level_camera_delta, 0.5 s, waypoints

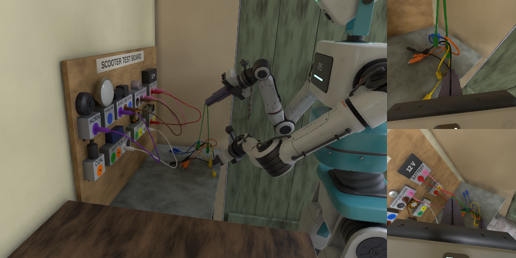R 75 285 1183, -71 60 37, 70 62 35, 2. L 119 556 1178, -38 62 69, 74 -24 63, 2. Base. Camera 1320, 1 33 95, 100 -3 0

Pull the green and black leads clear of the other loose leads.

R493468479501513518498 L500500500500500500498 B500500500
